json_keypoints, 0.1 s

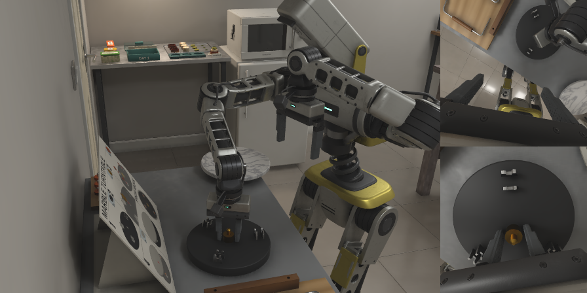R 462 30 47, 0 0 -100, 73 -68 0, 38. L 328 127 322, 0 0 -100, 0 -100 0, 110. Base. Camera 1051 854 788, -51 -75 -42, -83 56 0
{"right": {"points": [461.9, 30.2, 166.8, 440.4, 50.0, 46.9, 483.1, 10.6, 46.8]}, "left": {"points": [328.2, 127.3, 441.9, 328.4, 62.2, 321.9, 328.1, 192.2, 321.8]}, "base": [0.0, 0.0, 0.000]}

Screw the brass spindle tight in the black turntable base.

{"right": {"points": [461.8, 30.4, 166.9, 454.2, 37.3, 46.9, 469.0, 23.7, 46.9]}, "base": [-0.1, 0.0, 0.000]}
